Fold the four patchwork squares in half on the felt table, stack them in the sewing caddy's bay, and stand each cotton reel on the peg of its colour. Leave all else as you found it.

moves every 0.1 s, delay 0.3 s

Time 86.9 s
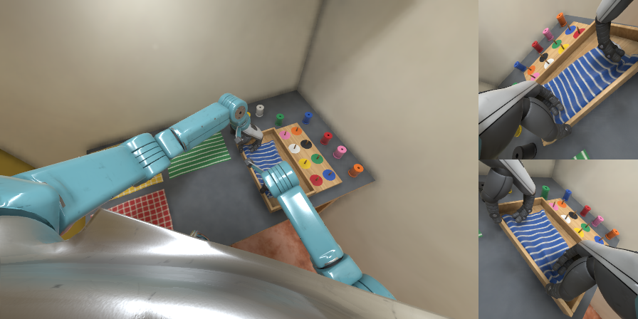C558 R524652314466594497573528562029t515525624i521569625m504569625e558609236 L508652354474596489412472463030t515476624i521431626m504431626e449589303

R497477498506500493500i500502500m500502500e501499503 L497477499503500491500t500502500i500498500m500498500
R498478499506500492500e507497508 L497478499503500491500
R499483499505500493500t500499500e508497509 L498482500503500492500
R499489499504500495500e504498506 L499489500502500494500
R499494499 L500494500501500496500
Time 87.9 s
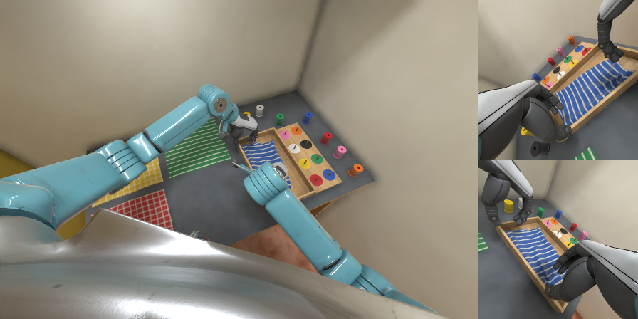C558 R522638313480598509576510564034t515522624i521572625m504572625e560608240 L505638353491600496408490461034t515478624i521428626m504428626e434591300

L510501506504504500500i500498500m500498500
L517502512506506499500t500504500i500497500m500497500
L522504516508508499500t500502500
L524506517509510498500t500504500i500496500m500496500
L523508516509510498500t500502500i500498500m500498500
L520511515508509498500t500504500i500496499m500496499
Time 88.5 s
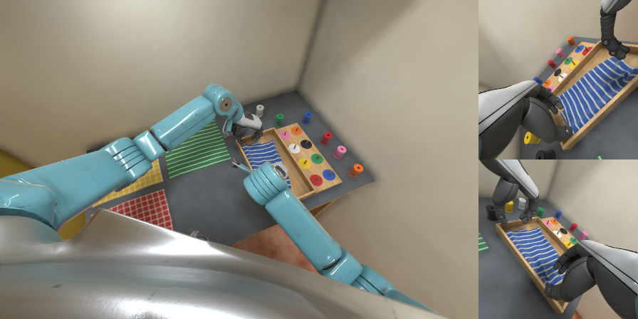C558 R522638313480598509576510564034t515522624i521572625m504572625e560608240 L510639357492600503406493467039t515480624i521426626m504426626e438590301

L517512514508508498500t500502500i500499499m500499499
L515517514508508497500t500504500i500497500m500497500
L514523513507507497500
L510527510505505498500i500498500m500497500
L507526506504504498500i500499500
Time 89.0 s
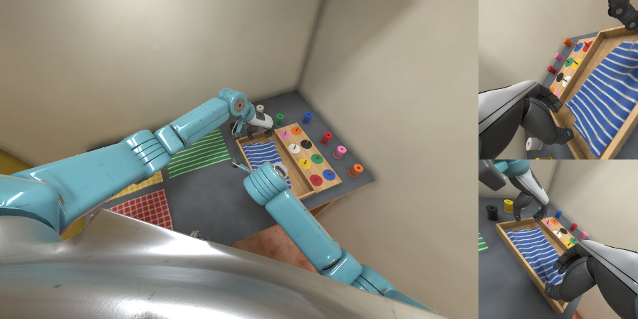C558 R522638313480598509576510564034t515522624i521572625m504572625e560608240 L521644366497598518402500482047t515484624i521422625m504422625e449588304

L502521503m500499500
L500515501
L500510500
L500507499
L500505500
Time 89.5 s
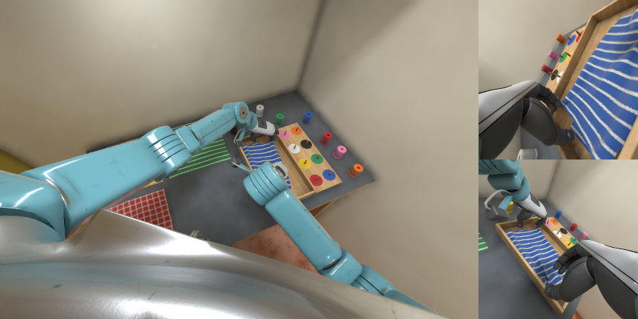C558 R522638313480598509576510564034t515522624i521572625m504572625e560608240 L525656370502597525401505490052t515486624i521420625m504419625e461585304

L500504500
hold
hold
hold
L500501499500499500500
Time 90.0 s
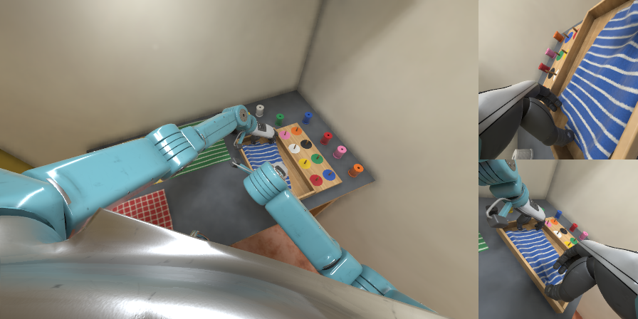C558 R522638313480598509576510564034t515522624i521572625m504572625e560608240 L525659370502597525401504490052t515487624i521420625m504419625e465583304

L501502498500498500500
L501503498
hold
L500503499
Lt502499500
hold
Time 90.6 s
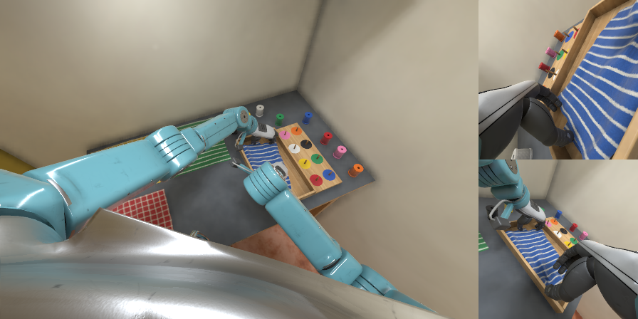C558 R522638314480598509576510564034t515522624i521572625m504572625e560608240 L525660369501597525401504488053t514487624i521420625m504419625e465584304

Lt503499500
hold
Lt502497500i500502500m500501500
L500503499t502490500i500506500m500503500
L501503499t502481498i499512499m500506499
L502503499t503468493i499519496m500510497
L503502500500500499500t504469491i499519495m500512497
L502502500t503480494i500514496m500511498
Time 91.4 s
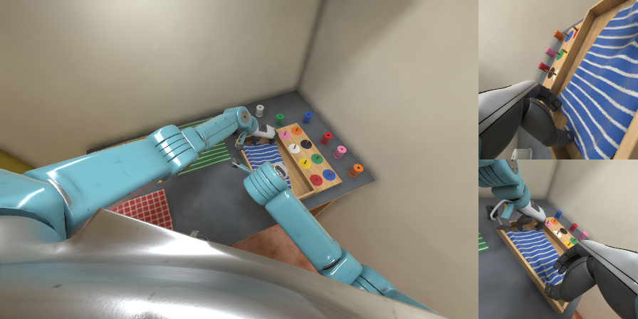C558 R522638314480598509576510564034t515522624i521572625m504572625e560608240 L526660369501597525401504488051t514487624i521422625m504420625e465583304

L502500500500500499500t499519505i501488503m500498502
L502499500500500499500t498526508i501483505
L502500500500500499500t498523506m500495502
L502502500500500499500t499510502
L500503500t500499501i500502500m500499501
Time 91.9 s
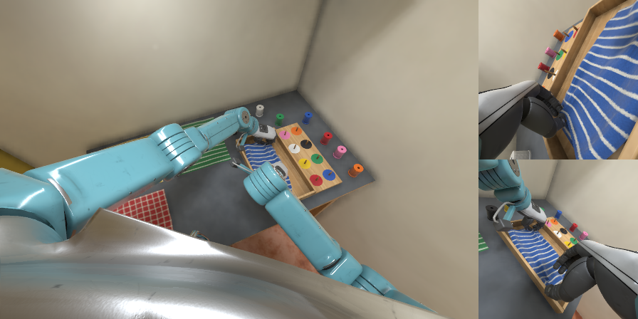C558 R522638313480598509576510564034t515522624i521572625m504572625e560608240 L527660369502597525401505488006t517458619i520440622m504434623e467582304

L500503500t500500501i500505499m500502500
Lt500497500i500507499m500505500
L501504500500500499500t501491498i500506498m500503499
L501504500t502481495i500510497m500504498
R500500501 L502504499t503471490i499516495m500507497
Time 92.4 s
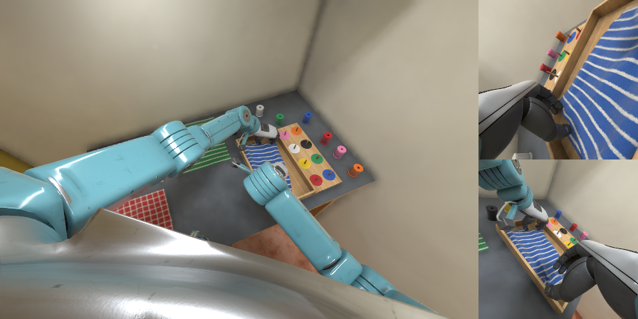C558 R522638314480598509576510564034t515522624i521572625m504572625e560608240 L528659370503597525401506488033t515476625i521428626m504428625e469581305

L502502499500500499500t504468487i499519494m500510497
Lt503480491i499513496
L500500500t501492497i500508498m500503500
Lt500501502i500505499m500499502
Lt500508504i500502500m500497502
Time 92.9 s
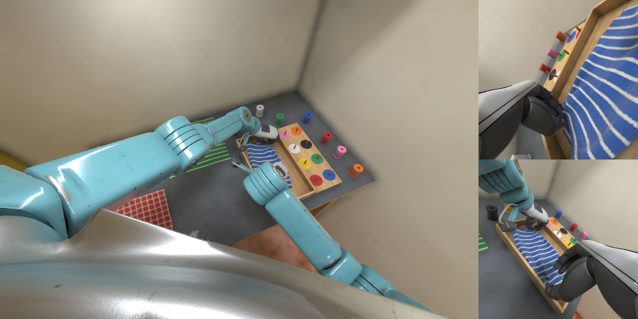C558 R522638313480598509576510564034t515522624i521572625m504572625e560608240 L529660369504597525401507488000t516454618i520442622m504438622e472578304

L499500500t500510505i500499501m500497502
L498499501t500510504
L498497501500498500500t499510503i501496502m500500501
L497495501500497501500t500503501m500499501
L495494499500496501500t500504501i500499501m500501501
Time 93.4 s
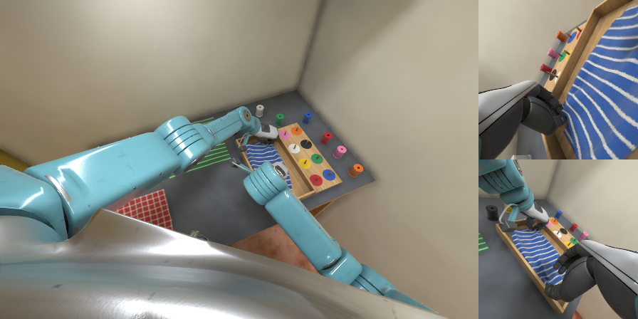C558 R522638314480598509576510564034t515522624i521572625m504572625e560608240 L529660369504597525401508488002t516457621i521442623m504439624e472579305

L495495499500495501500t500499500m500499500
L494497499499494501500t500495499i500503499m500501499e484507500
L494498500499494501500t500500501i500501500m500501500
L492500500499494501500t500497499i500503499m500502500
L491500500499494501500t501494498i500505499m500503500
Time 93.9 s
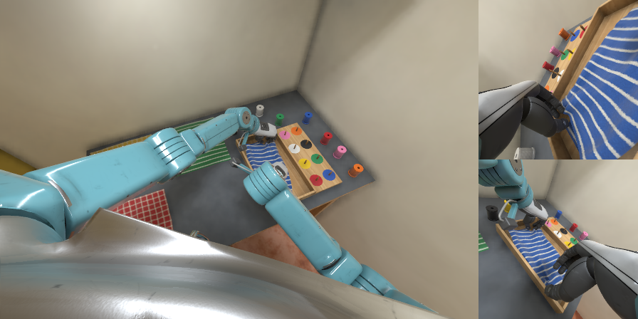C558 R522638314480598509576510564034t515522624i521572625m504572625e560608240 L527658369501597525402506482012t515465624i521439625m504438625e463585303

L491500500498494501500t500503500i500499500m500501500
L493500500498495501500i500498501
L495500500498497500500t499507502
L498500500
hold
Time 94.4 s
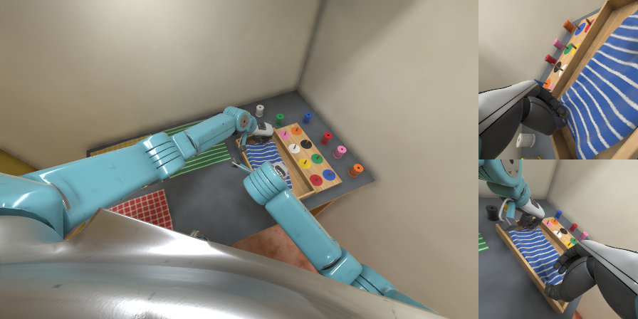C558 R522638314480598509576510564034t515522624i521572625m504572625e560608240 L523657369497597523404504471003t516460622i521443624m504441625e457588302

hold
hold
L501497500500498499500t500499500i500501500m500501500
L503494499499495498500t500497500i500503500m500502500
L506492499497492497500t501495499i500503499m500501500
L510491499496491496500t501487496i500508497m500503499
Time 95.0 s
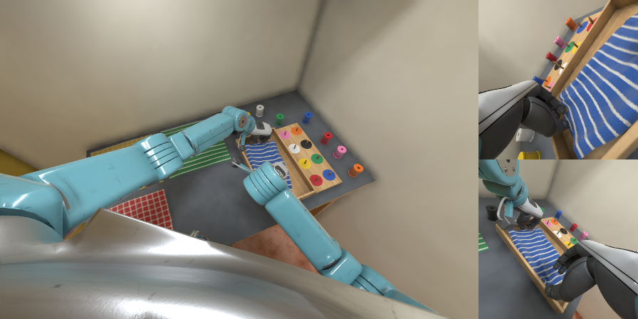C558 R522638314480598509576510564034t515522624i521572625m504572625e560608240 L522657369496598521405503469012t515467624i521440625m504440625e456588302

L514493498496490495500t500497500i500502500m500503500
L516497498496489494500t500493498i500504499m500502499
L519500498496488493500t500505502i500497502m500500501
L520502499496488494500t500500501i500502501m500503501
L517505499497491495500i500502501
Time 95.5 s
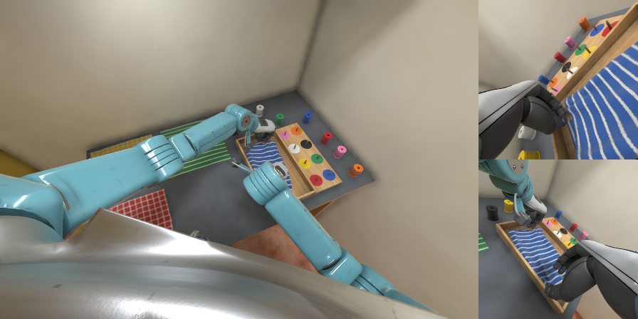C558 R522638314480598509576510564034t515522624i521572625m504572625e560608240 L526654369500599516411507456000t516458622i521446624m504443624e457589301

L512508500498493496500t500497501i500505500m500505500
L507510500498496498500t500494498i500505498m500502499e512493502
L503510500499498499500t502480492i499514494m500507497e509492504
L500509500500499500500t504468483i498522489m501511494e506494503
L500506500t503475488i498518492m501508496e504496502
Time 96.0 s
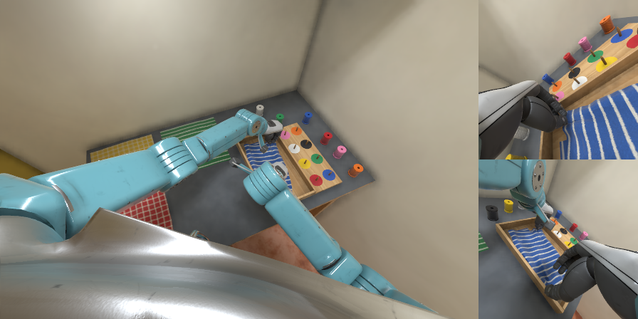C558 R522638314480598509576510564034t515522624i521572625m504572625e560608240 L534656368507599511421512440000t515459624i521447626m504447626e465588299

L500504500t503485493i498512495m500504498e503497502
hold
L497501500t505473485i499522489m500509495
L494501499t506469482i497524487m501510494
L493501500t506470483m501509495
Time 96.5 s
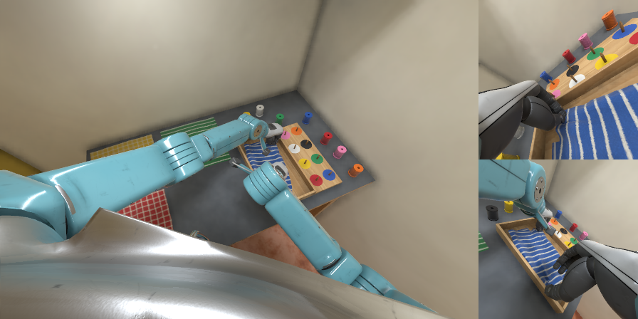C558 R522638314480598509576510564034t515522624i521572625m504572625e560608240 L535660368507599510422512438000t514454623i520448625m505450624e468585301

L494500500
L494500500m502509495
L493500499i497522488
L493500499
L493500500
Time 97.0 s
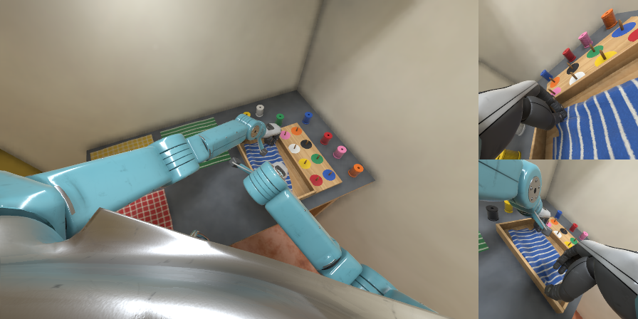C558 R522638314480598509576510564034t515522624i521572625m504572625e560608240 L533660368507599510422512438000t513451622i522451625m502451623e465586301

L493500500m501510495
L494500500
L494500500
L494499500i497520489
L493499499
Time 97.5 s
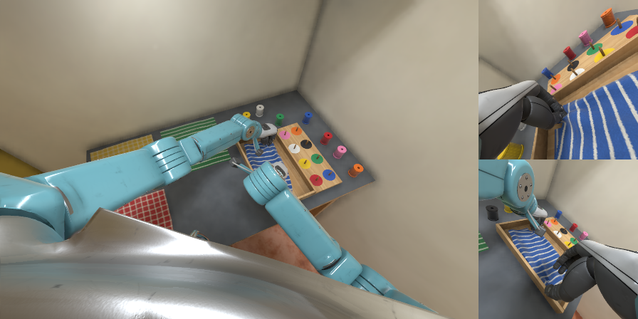C558 R522638314480598509576510564034t515522624i521572625m504572625e560608240 L529660367507599510422512438000t513450621i521452624m503450624e460589300

L493500499
L493501500i497520489
L494500500
hold
Lt507473484
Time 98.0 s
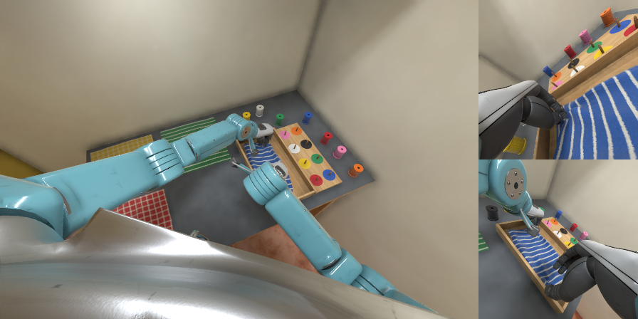C558 R522638314480598509576510564034t515522624i521572625m504572625e560608240 L526660367507599510422512438000t513449621i521453624m502451624e456590300

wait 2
Lm503510495
Rm500501500 L500499500t506479489i498516492m503508496
R500500500500499499500 L500496500t507475485i497519489m503509495
R501500501500498499500t501498500i500502500m500502500 L500492500t506478488i498517491m503508496
R502499501500497498500 L499486500499500501500t504491496i499506496m501502498
